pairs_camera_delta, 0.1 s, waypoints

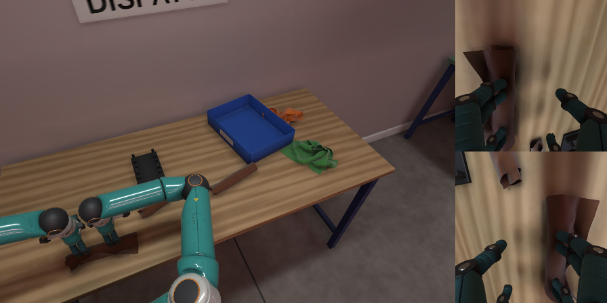R -414 275 1000, -12 47 88, 38 84 -39, 80, tips 0 -49 145, 12 48 147, -12 48 147. L -509 301 973, -13 47 87, -38 -84 39, 79, tips 0 49 145, 12 -48 147, -12 -48 147. Base. Camera 977, 1 -69 -72

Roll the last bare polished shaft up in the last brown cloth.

R: position x=-6 y=-10 z=+10 rotation rx=+1.0 ry=-0.2 rz=+0.3 grip=-1 thumb thumb_x=+0 thumb_y=+0 thumb_z=+0 index index_x=+0 index_y=-1 index_z=+0 middle middle_x=+0 middle_y=+0 middle_z=+0 | L: position x=-6 y=-10 z=+9 rotation rx=+0.6 ry=-0.1 rz=+0.1 grip=+1 thumb thumb_x=+0 thumb_y=+0 thumb_z=+0 index index_x=+0 index_y=-1 index_z=+0 middle middle_x=+0 middle_y=+0 middle_z=+0 | base forward=+0 left=+0 turn_left=+0.0
